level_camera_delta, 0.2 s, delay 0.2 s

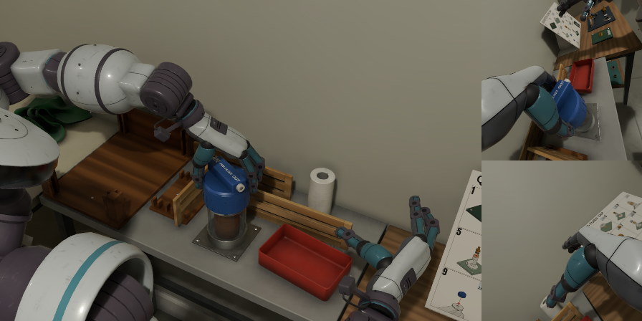R 256 737 748, -18 11 98, 94 -28 21, 119, tips 21 -14 152, 30 130 154, 6 130 155. L -30 822 949, 0 100 0, -100 0 3, 93, tips 21 -3 153, 30 -118 156, 6 -115 154. Camera 983, 0 62 78, 100 0 0

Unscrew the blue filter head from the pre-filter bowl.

R500500500 L501496500500444499486t503463497i499518502m500513499
